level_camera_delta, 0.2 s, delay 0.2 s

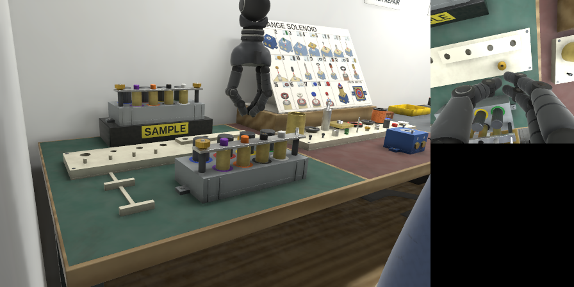R 96 145 850, 0 100 0, 95 0 30, 0, tips 0 -12 176, 15 12 178, -15 11 178. Base. Camera 268, 1 28 96, 100 -4 0

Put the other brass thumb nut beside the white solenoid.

R495507508500500500526t500485500i500515500m500515500 B500500500
